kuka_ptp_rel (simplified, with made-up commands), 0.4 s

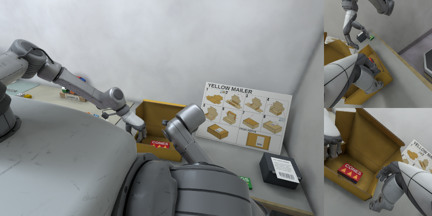R joints 27 30 -35 124 16 -97 48, 589 -164 904, 1 1 -100, 100 7 1, 71, tips 11 7 134, 25 95 135, 7 94 135, -11 95 132. L joints 84 45 -115 85 -28 27 98, 592 56 848, 0 0 -100, 1 100 0, 5, tips 17 -38 134, 25 -60 135, 6 -59 136, -11 -58 131. Torso joints 732. Base. Camera -45 -214 1437, 84 20 -50, 26 -96 6

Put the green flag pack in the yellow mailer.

R: PTP_REL {A1 -7.81, A2 9.68, A3 8.89, A4 4.24, A5 7.38, A6 5.88, A7 -5.21}
R: GRIP(71.4)
L: GRIP(0.0)
